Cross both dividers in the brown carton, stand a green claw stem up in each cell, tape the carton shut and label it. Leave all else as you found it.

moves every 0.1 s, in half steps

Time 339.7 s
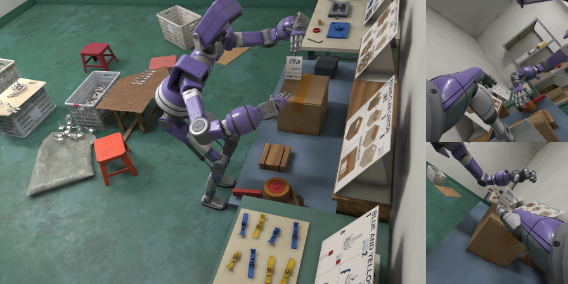C542 R541786595515594530542466584029t555604574i527642600m504653602r482645598e456767555 L567745649481570431519571567096t516522619i521395624m504394625r488393622e548772745

L477494434498518500500t501492503e521496434
L482496454498512502500t502491503
L490498478500506500500t501491503
L498498494500502500500t499492503
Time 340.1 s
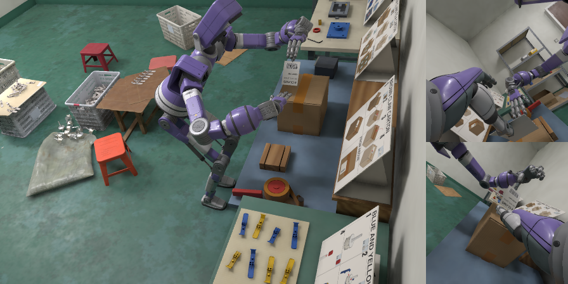C542 R541786595515594530542466584029t555604574i527642600m504653602r482645598e456767555 L563744639474570433525572565096t518512622i521394624m504394625r488393622e551771735

Lt498493502
Lt498495501
Lt498497500
hold
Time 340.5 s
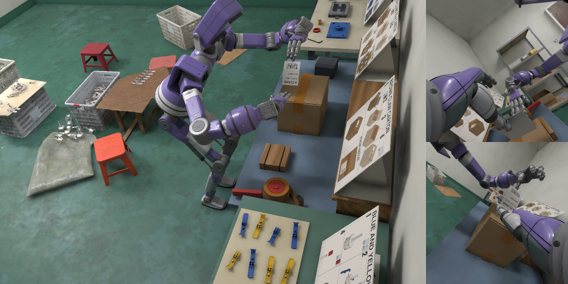C542 R541786595515594530542466584029t555604574i527642599m504653602r482645598e456767555 L563744639474569433525572565096t516505624i521394624m504394625r488393622e552771735

Lt499501500
Lt500502499
Lt500503499
hold
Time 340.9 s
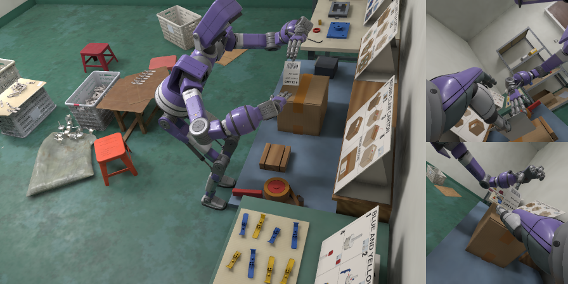C542 R541786595515594530542466584029t555604574i527642599m504653602r482645598e456767555 L563744639474569433525572565096t515506624i521394624m504394625r488393622e552771735

L498500502
Lt501500500
hold
hold
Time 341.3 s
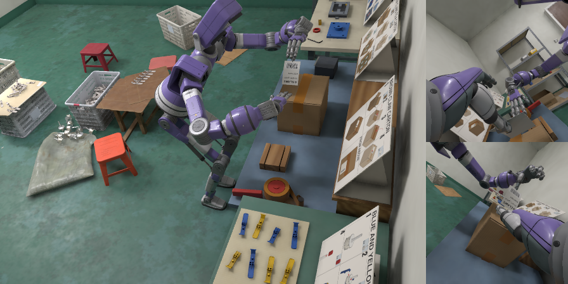C542 R541786595515594530542466584029t555604574i527642599m504653602r482645598e456767555 L563744639474569433525572565096t516507623i521394624m504394625r488393622e551771735

hold
hold
hold
hold
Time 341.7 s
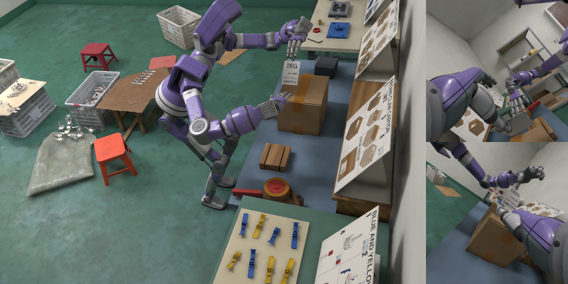C542 R541786595515594530542466584029t555604574i527642599m504653602r482645598e456767555 L563744639474569433525572565096t516507623i521394624m504394625r488393622e551771735

hold
hold
hold
hold
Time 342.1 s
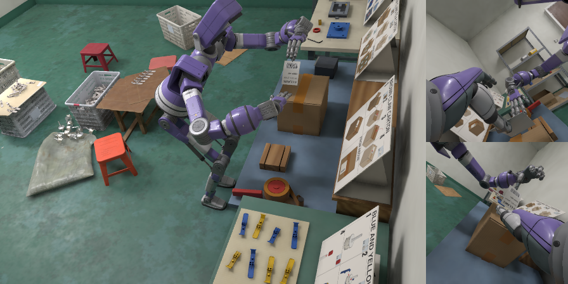C542 R541786595515594530542466584029t555604574i527642599m504653602r482645598e456767555 L563744639474569433525572565096t516507623i521394624m504394625r488393622e551771735

hold
hold
hold
hold
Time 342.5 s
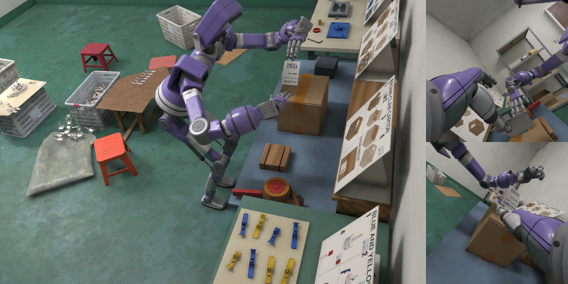C542 R541786595515594530542466584029t555604574i527642599m504653602r482645598e456767555 L563744639474569433525572565096t516507623i521394624m504394625r488393622e551771735

hold
hold
hold
hold
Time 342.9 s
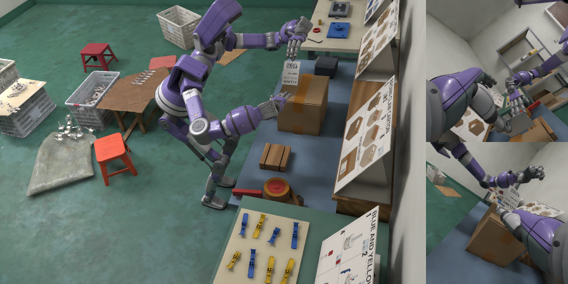C542 R541786595515594530542466584029t555604574i527642599m504653602r482645598e456767555 L563744639474569433525572565096t516507623i521394624m504394625r488393622e551771735

hold
hold
hold
hold
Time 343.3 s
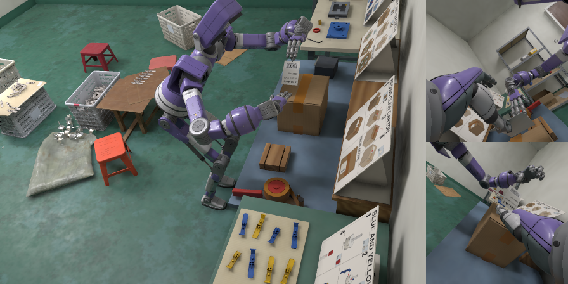C542 R541786595515594530542466584029t555604574i527642599m504653602r482645598e456767555 L563744639474569433525572565096t516507623i521394624m504394625r488393622e551771735

hold
hold
hold
hold
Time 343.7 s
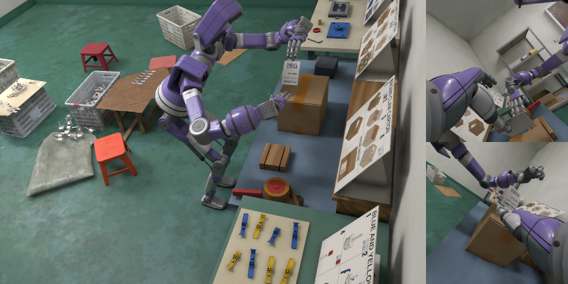C542 R541786595515594530542466584029t555604574i527642599m504653602r482645598e456767555 L563744639474569433525572565096t516507623i521394624m504394625r488393622e551771735

hold
Ri500503496
hold
hold
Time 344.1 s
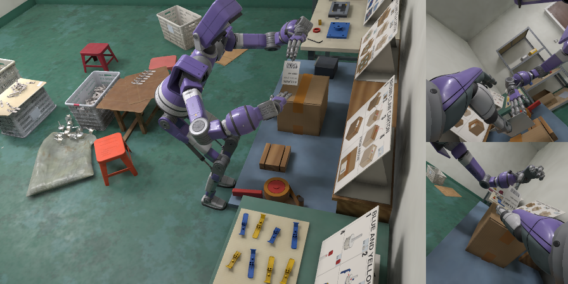C542 R541786595515594530542466584029t555604574i526642599m504653602r482645598e456767555 L563744639474569433525572565096t516507623i521394624m504394625r488393622e551771735

Ri500502497
hold
Ri500502498
Ri501503496
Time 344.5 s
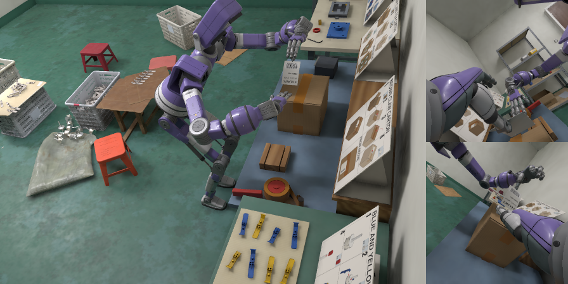C542 R541786595515594530542466584029t555604574i526642599m504653602r482645598e456767555 L563744639474569433525572565096t516507623i521394624m504394625r488393622e551771735

hold
hold
Ri500502498
L500502500t499500500
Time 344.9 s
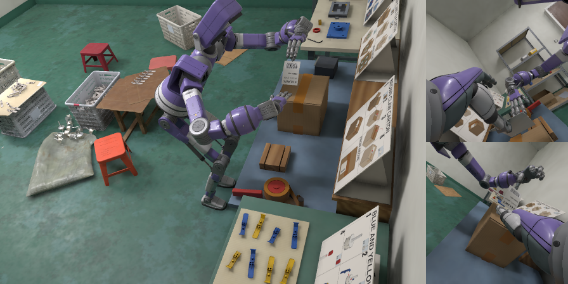C542 R541786595515594530542466584029t555604574i527643598m504653602r482645598e456767555 L563744639474569433525572565096t516507623i521394624m504394625r488393622e551771735

L500518500
Ri500501498 L498538498
Ri500500499 L498554498
Ri500499500 L500558502
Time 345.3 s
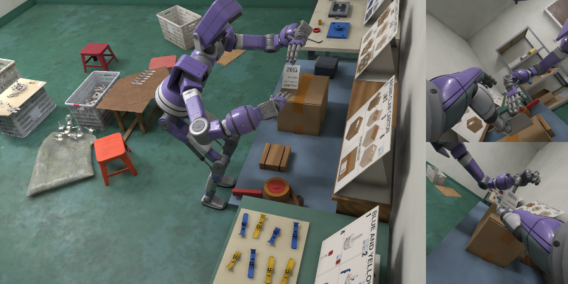C542 R541786595515594530542466584030t555604574i527645596m504653602r482645598e456767555 L562749639474569433525572565096t515507623i521394624m504394625r488393622e550776736

Ri500499501 L504554510t501500500
L508548518
L508542520e488516520
L508540520e488514520
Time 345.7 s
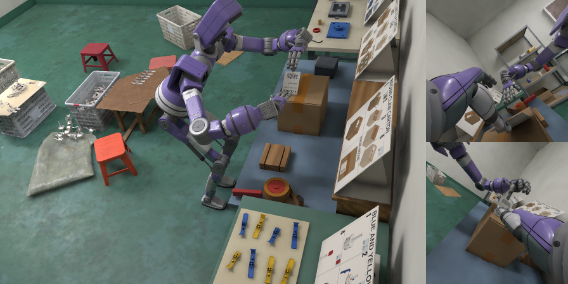C542 R541786595515594530542466584030t555604574i527644596m504653602r482645598e456767555 L564761642474569433525572565096t516507623i521394624m504394625r488393622e547781740

L506538516e488516514
L506534512e490514510
L504530508
L502528506
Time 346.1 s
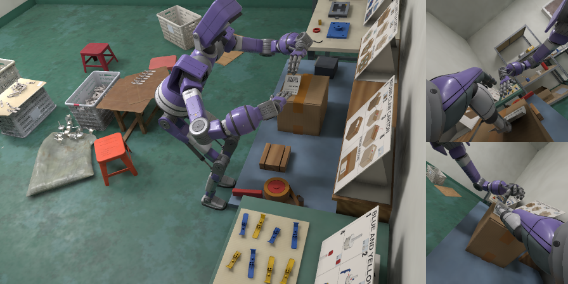C542 R541786595515594530542466584030t555604574i527644596m504653602r482645598e456767555 L565768645474569433525572565096t516507623i521394624m504394625r488393622e544784742

L502518504
hold
hold
hold
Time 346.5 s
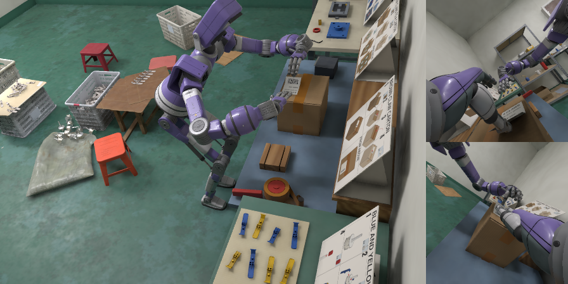C542 R541786595515594530542466584030t555604574i527644596m504653602r482645598e456767555 L565771645474569433525572565096t516507623i521394624m504394625r488393622e544786743

hold
R508506520
R516512540
R523516562 L500500500
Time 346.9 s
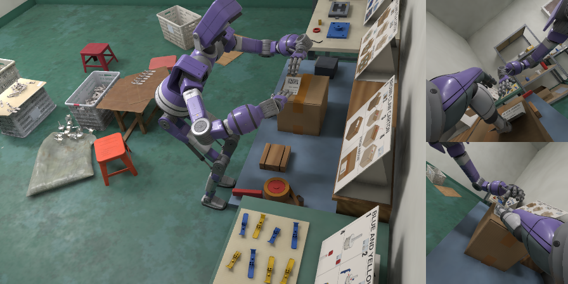C542 R543788600515594530542466584030t555604574i527644596m504653602r482645598e457768556 L565771645474569433525572565096t516507623i521394624m504394625r488393622e544785743

R527518570 Lt499500500
R529522578e538512512
R527522574
R519522556
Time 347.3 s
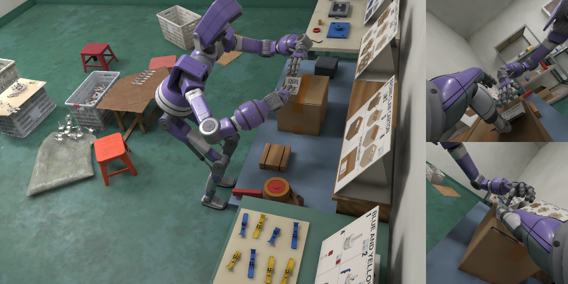C542 R549792616515594530542466584030t555604574i527644596m504653602r482645598e465771558 L565771645474569433525572565096t516507623i521394624m504394625r488393622e544786743

R514524538
R508528520
R504532508
R500532500
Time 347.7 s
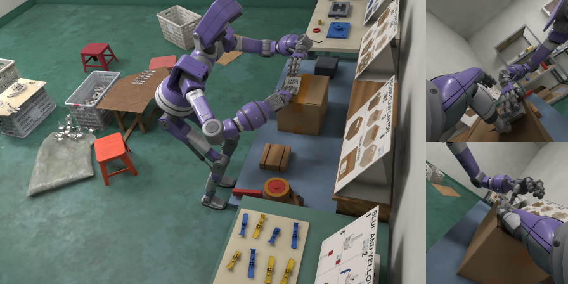C542 R550798619515594531542466584031t555604574i527644596m504656599r482645597e467774560 L565771645474569433525572565096t515507623i521394624m504394625r488393622e544786743

R500530500
R498526500
Lt501500500
Ri500497504
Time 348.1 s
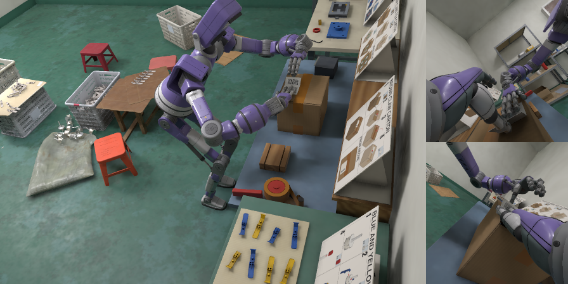C542 R550800620517593533541463583033t555604574i527647592m504658596r482648594e466776560 L565771645474569433525572565096t515507623i521394624m504394625r488393622e544786742

Rm500495507r500496505
R500514500494498506500i500496505m500494507
Ri500495506m500493508r500495506
Ri500495507m500493508 L500502498506500498500t500504500
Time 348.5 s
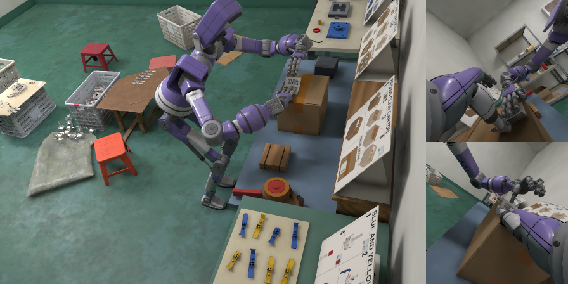C542 R550800620517593534541462583033t555604574i527646593m504657597r482648594e466776560 L565771645474570433525572565096t516507623i521394624m504394625r488393622e544786743

Ri500495507m500491510r500494507 L500508494516500494500t499505500
Ri500493508r500494507 L500510494526500490500
Ri501495506m501491510r501493508 L500512496530500488500
Ri501495506m501491510r501493508 L502512500530500488500
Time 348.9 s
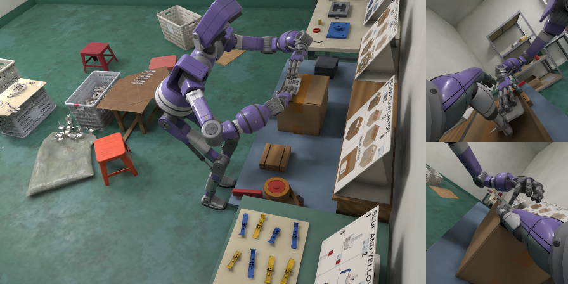C542 R551799620518592534541462583032t555604574i527646594m504656598r482646596e466776560 L565773645479582447530557577096t515512623i521394624m504394625r488393622e547780742

R498516498i501494506m501491510r501493508 L502512502526500488500
Rr501492508 L504506504518500492500
Ri500494506m500490511
Ri500493508m500490511
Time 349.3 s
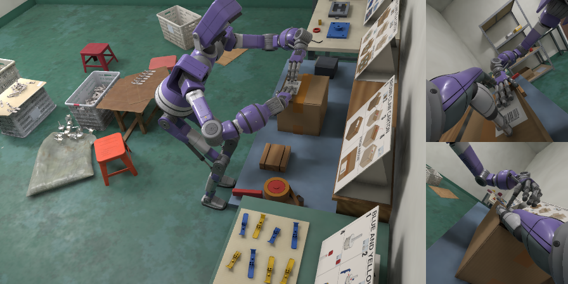C542 R551799620518592534541461583031t555604574i527644595m504655600r482645597e466776560 L565775646483588456532547582096t515512623i521394624m504394625r488393622e549776741

Rm500489511
Ri500493508m500489512r500493508
Rr501492508
Ri500493507m501489512r501493508 L500502498
Ri500493507r501493507
Ri500493507m501489511
hold
Rm501489511 L502500498
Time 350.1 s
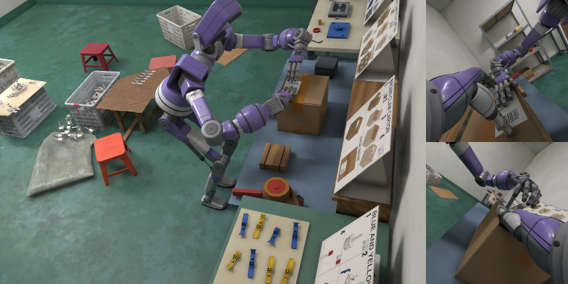C542 R551799620518592535541461583030t555604574i527643597m504654602r482644598e466776560 L565775646483588456532547582096t515512623i521394624m504394625r488393622e549776741

Rm501489510r501494506
R496516496 L504498502
R496494496m501489511 L508490514
R494474490 L514480530500498500500
R488470472i500495505m501490509 L518470546500492500500e496478536
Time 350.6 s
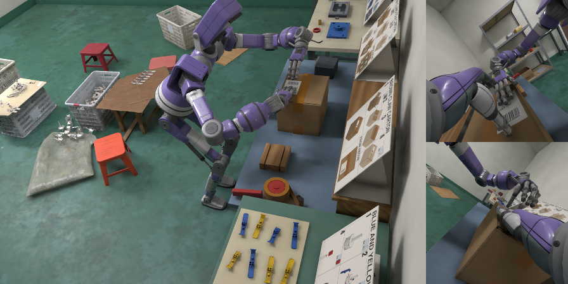C542 R550796619516593533541463583024t555604574i527638602m505648607r483640603e467774560 L567773649483588456532547582096t515512623i521394624m504394625r488393622e548775742

R482478460i500501500m500493506r500501499 L521462558500488500500
R488496472i500505495m500498502r499505495 L525456572500482500500
R498518494i500506494m499507494r499506494e496498498 L527454576500478500500
R502538504m499510491 L529454580502476500500
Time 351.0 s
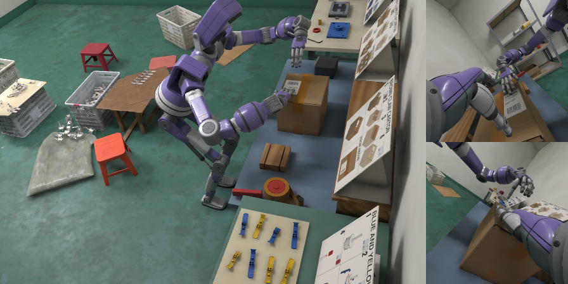C542 R548794614515594531541465584023t555604574i527640600m505644612r483642600e464772558 L571765660488588454523547585096t515512623i521394624m504394625r488393622e546770754

R500550502m499507493 L527456576502478500500
R500536500m500502497 L519466556500484500500
Ri500499500 L516478536500490500500
R500516502m500497504 L510490518500494502500
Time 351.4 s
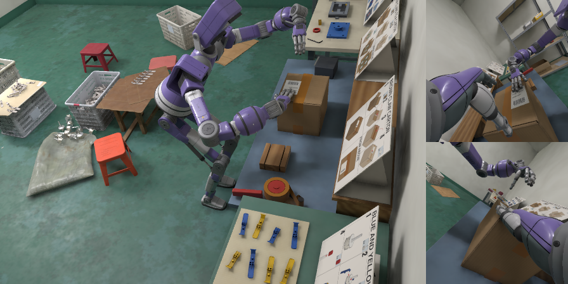C542 R548800614517593533541463583033t555604574i527647592m504658596r482648593e463775559 L576756675495588453511547588096t515512623i521394624m504394625r488393622e542766762

R500508502i500497504m500495506
R500486502i500497504m499494507r500496505 L502502498500500500500
R502464508i500496505m499495506r500495506 L502502498
R510460528i500496505m500497504r500495506
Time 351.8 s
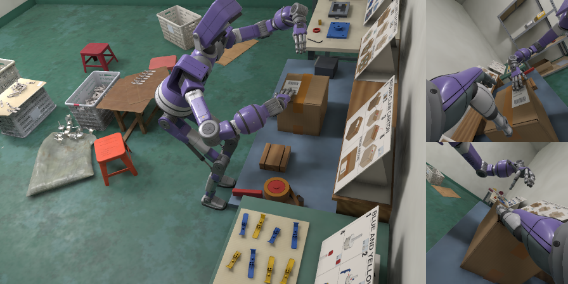C542 R548796615515593532541465584030t555604574i527644596m504653602r482645597e464773559 L577756676495588453509547588096t515512623i521394624m504394625r488393622e542765762

R518468546i500499502r500499501
R523486558r500501499e540494512
R523500556i500500499
R514512536i500500499
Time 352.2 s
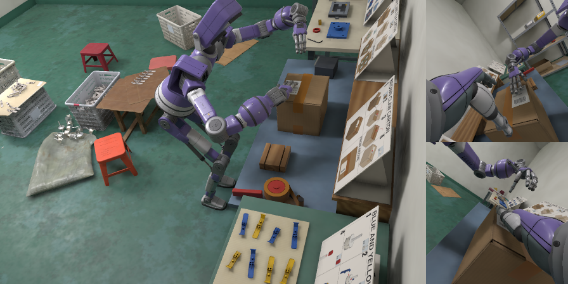C542 R552793626515594531542466584029t555604574i527643598m504653602r482644598e472772561 L577756676495588453510547588096t515512623i521394624m504394625r488393622e542765762

R506522518
R502540504m500501499
R500548500
R500532500i500499501
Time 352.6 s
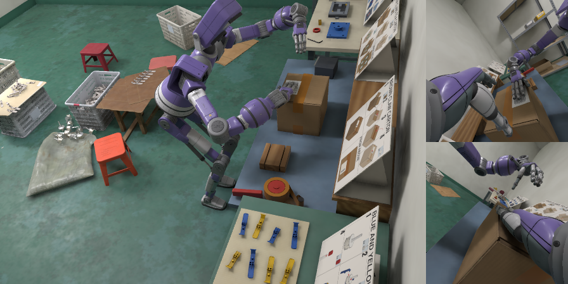C542 R553799628516594532541465584032t555604574i527645594m505656598r482647595e472776562 L577756676495588453510547588096t515512623i521394624m504394625r488393622e542765762

R498522500i500499502m500497504
Ri500499502m500496505
R500510500i500498503m500495506r500496505
R500486500i500496505m500493508r500495506
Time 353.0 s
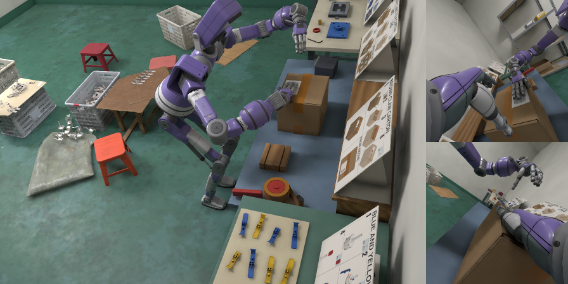C542 R553800628517593533541463583033t555604574i527647592m504658597r482648593e471777562 L577756676495588453510547588096t515512623i521394624m504394625r488393622e542765762

R502466506i500494507m500494507r500494507
R510462526m500494507
R516474540i500499501m500499502r501500500e534482510
R514496534498500500500i500501499m500501499r500502498
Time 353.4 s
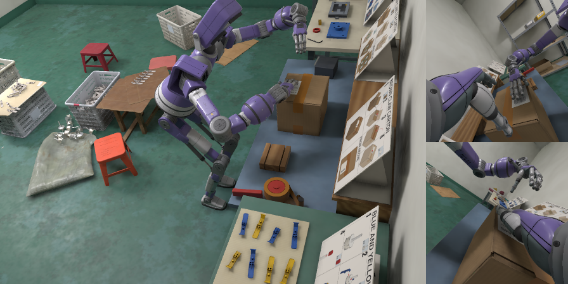C542 R555794632515594531541466584027t555604574i527642599m504651605r482643600e476773564 L577756676495588453510547588096t515512623i521394624m504394625r488393622e542765762

R506516518i500502498m500502497
R500538504
R500546500
R500534500m500500501
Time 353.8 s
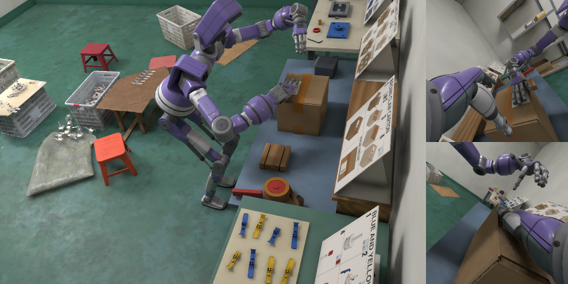C542 R556799635516594532541465584032t555604574i527645594m505656598r483647595e477776565 L577756676495588453510547588096t515512623i521394624m504394625r488393622e542765762

R500522500r500498502
hold
Ri500496505m500494507r500496505
Ri499495506
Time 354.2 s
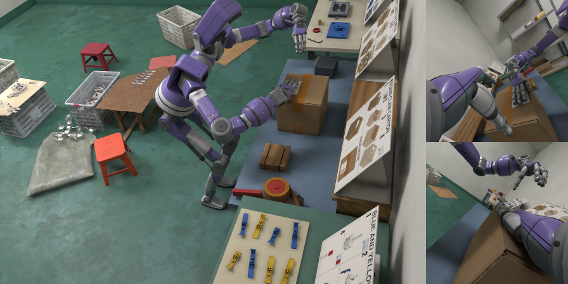C542 R556800635517593533541462583033t555604574i527647592m505657597r483648593e476777565 L577756676495588453510547588096t515512623i521394624m504394625r488393622e542765762

Rm500493508
Ri499494507r500494507 L502500502
Ri499494507m499493508
Ri499493508m499493509
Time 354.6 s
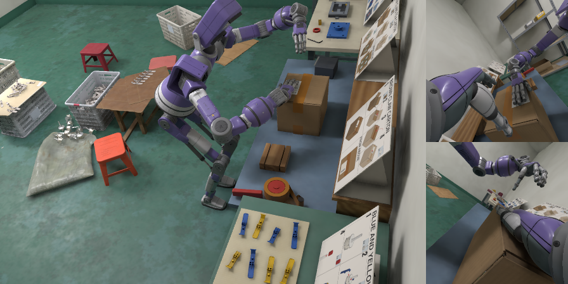C542 R556799635518592534541462583032t555604574i527646594m505656598r483647595e476777565 L577756676495588453510547588096t515512623i521394624m504394625r488393622e542765763

Rm499492509r500493507
Ri499493508m500492509r500493507
Ri499492508m500493508r500493507
R498504498i500492508m500492509r500494507
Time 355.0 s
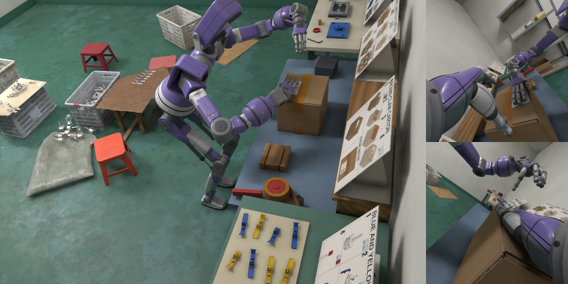C542 R556799635518592534540462583031t555604574i527645595m504655600r482645596e476777565 L577756676495588453510547588096t515512623i521394624m504394625r488393622e542765763

R498484498i500492508m500491509r500493507
R494466486i500492508r500493507
R484454470494502504500i500496505m500494506r500496505
R471452446496506502500i500502499m500500501r500502498
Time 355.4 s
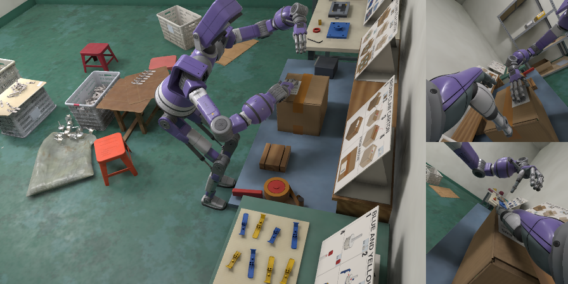C542 R555793632516594531542465584023t555604574i526637603m504647608r482639604e476774563 L577756676495588453510547588096t515512623i521394624m504394625r488393622e542765762

R459458422498508502500i500506495m500505495r500506495e438466463
R451464407500510502500i500505494m500506494r500505494e422468463
R449468405500510500500i500503496m500505495e418472469
R447470403500510500500e418472475
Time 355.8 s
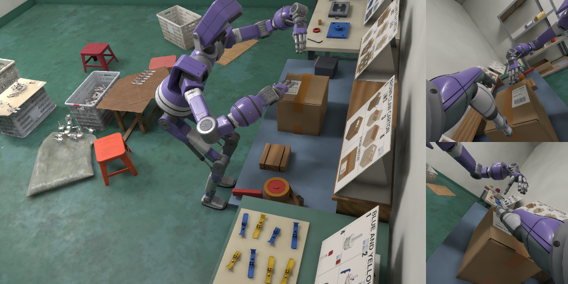C542 R545785614518594530547466581029t555604574i527642598m504653603r482643600e461767556 L577756676495588453510547588096t515512623i521394624m504394625r488393622e542765762

R449470403500510502500i500501499r500499500e418470479
R449470403500510502500m500501498r500499500 Le498496504
R449468403500508500500r500504495
R457472418500508500500
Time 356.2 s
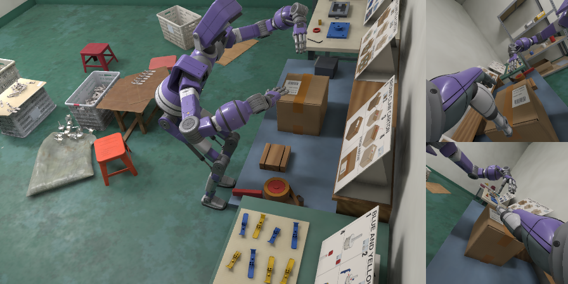C542 R534778594520594528553465577029t555604574i527643597m504653603r483639604e444761553 L577756676495588453510547588096t515512623i521394624m504394625r488393622e542765763

R467480440500506502500m500501498
R480490464m500502497
Rr500499500
Rm500503497r500503496
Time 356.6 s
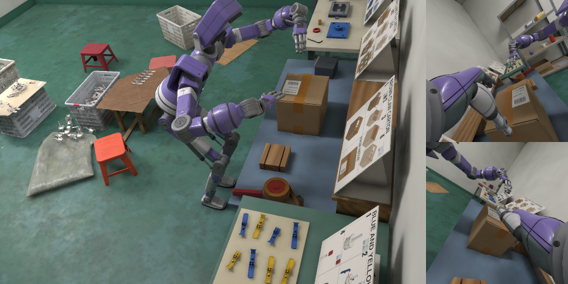C542 R530776585520594528555465576028t555604574i527643597m504651605r483642602e439758553 L577756676495588453510547588096t515512623i521394624m504394625r488393622e542765763

hold
Rm500503496
Rm500502497
Rm500500499
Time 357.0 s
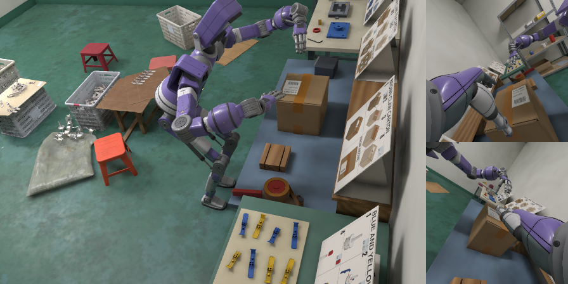C542 R530776586520594528555466576030t555604574i527643597m504654602r483642601e439758553 L577756676495588453510547588096t515512623i521394624m504394625r488393622e542765763

Rm500499501r500499500
Rr499503496
hold
hold
